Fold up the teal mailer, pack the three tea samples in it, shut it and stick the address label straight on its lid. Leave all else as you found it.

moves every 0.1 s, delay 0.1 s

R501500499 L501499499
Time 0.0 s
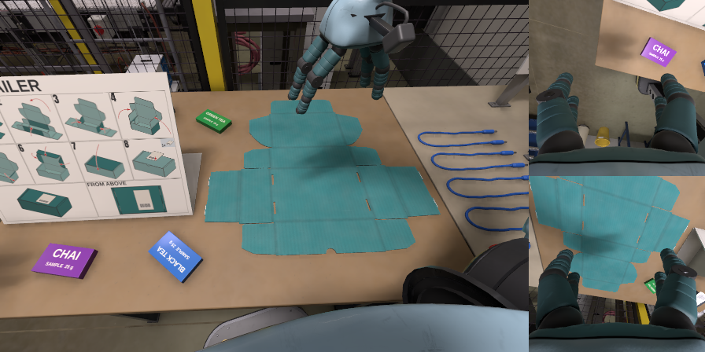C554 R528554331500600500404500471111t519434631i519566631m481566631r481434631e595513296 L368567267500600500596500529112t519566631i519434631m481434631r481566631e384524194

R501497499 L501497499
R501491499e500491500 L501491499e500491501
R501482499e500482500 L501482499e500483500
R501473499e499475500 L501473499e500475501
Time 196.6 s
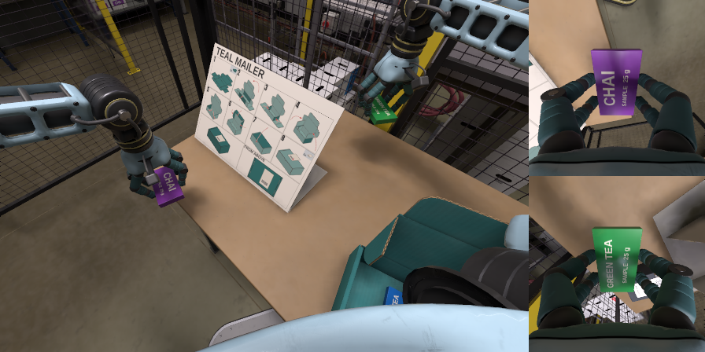C554 R571589371500600501402500480050t519467631i519534631m481534631r481467631e603535300 L440608321500600501412501453051t519533631i519466631m481467631r481533631e394530263

R465459456 L463485437498510500500e464502437
R464460455499497500500 L463485438498510500500e468510434
R464460455 L468487445499509500500e475515438
R464461455499497500500 L474490456499508501500
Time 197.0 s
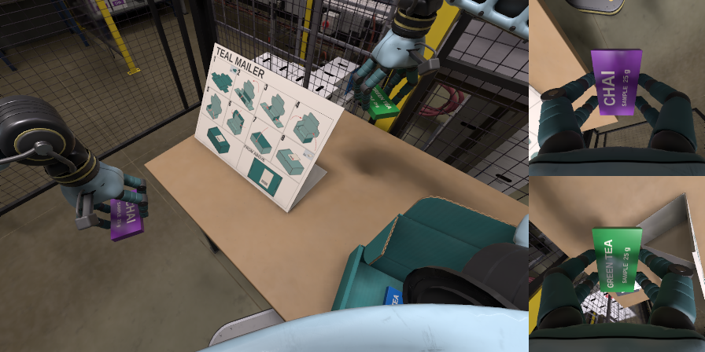C554 R560574357500600501403500478050t519467631i519534631m481534631r481467631e606532296 L427603299500600501406501465051t519533631i519466631m481467631r481533631e380530240

R464461455499497500500 L484494472
R464464454498497500500 L493497487498502501500
R465470452498497500500 L498499496
R467479451
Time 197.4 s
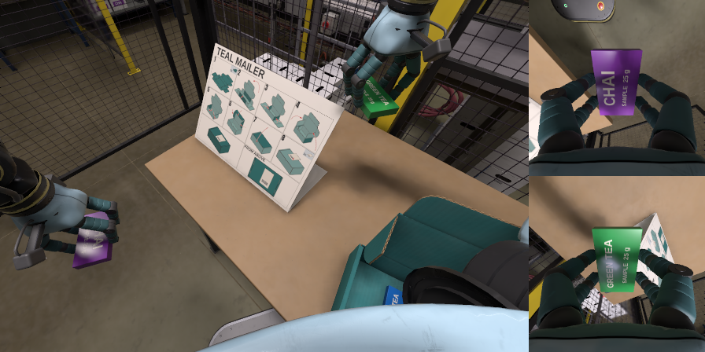C554 R547561342500600501403501474050t519467631i519534631m481534631r481467631e605527295 L421600288500600501404501471051t519533631i519466631m481467631r481533631e376535227

R471488453499498501500
R477494458499498501500
R486498472e498493498
hold
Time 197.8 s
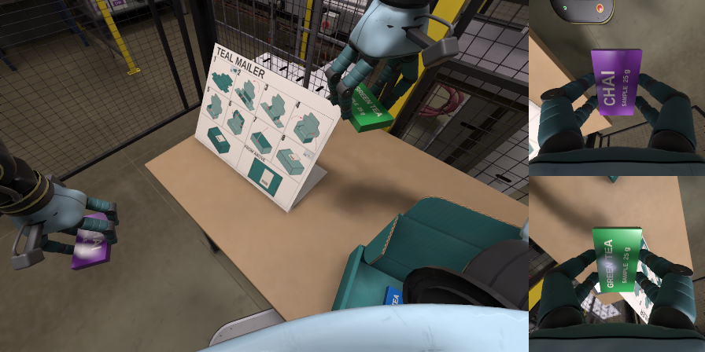C554 R537555325500600501404501472050t519467631i519534631m481534631r481467631e603523295 L420600288500600500404500471051t519533631i519466631m481467631r481533631e376535227

hold
hold
hold
R500500498
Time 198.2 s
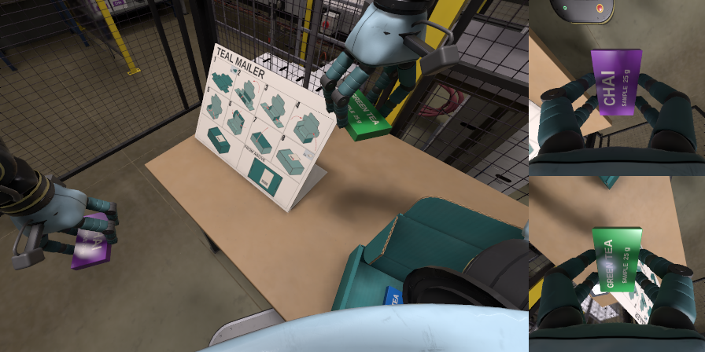C554 R535555322500600500404500471050t519467631i519534631m481534631r481467631e603522294 L420600288500600500404500471051t519533631i519466631m481467631r481533631e376535227

hold
L501499498
hold
hold
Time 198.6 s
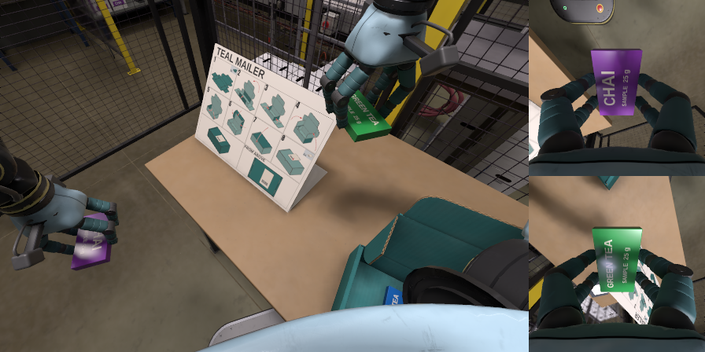C554 R535555322500600500404500471050t519467631i519534631m481534631r481467631e603522294 L420600288500600500404500471051t519533631i519466631m481467631r481533631e376535227

hold
hold
B499501494
B496503484
B493505472
